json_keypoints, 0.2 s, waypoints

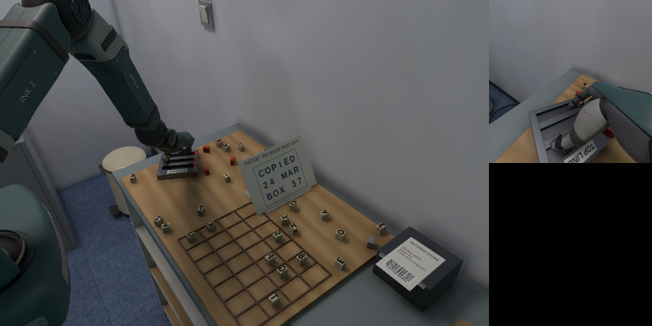R 516 402 47, -7 42 -90, 99 14 -1, 47, tips 14 3 126, 16 87 127, 6 45 65. Base. Camera 207 -482 655, 43 69 -58, 82 -56 -6
{"arm": {"points": [524.6, 351.3, 155.0, 482.8, 397.3, 47.0, 549.5, 407.1, 46.4], "thumb": [13.6, 3.3, 125.5], "index": [15.8, 86.8, 127.4], "middle": [6.3, 44.6, 64.7]}, "base": [0.0, 0.0, 0.000]}

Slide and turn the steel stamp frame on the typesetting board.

{"arm": {"points": [525.2, 350.4, 160.9, 478.6, 395.8, 52.8, 555.7, 406.8, 52.3], "thumb": [15.3, -3.6, 124.1], "index": [15.0, 96.3, 125.2], "middle": [6.3, 42.6, 73.2]}, "base": [0.1, 0.0, 0.000]}
